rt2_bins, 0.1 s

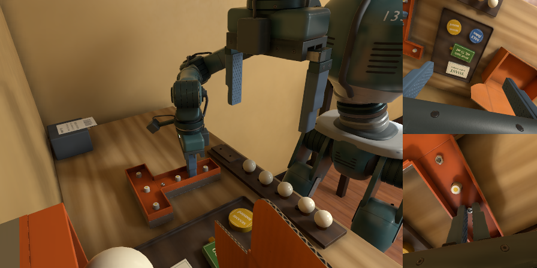R 459 -195 38, 1 -1 -100, -44 -90 1, 9. L 508 62 308, 0 0 -100, 0 100 0, 110. Base. Camera 784 272 452, -54 -70 -48, -78 63 -4

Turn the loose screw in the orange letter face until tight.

0 128 128 130 130 128 120 254 128 128 128 128 128 128 0 128 128 128
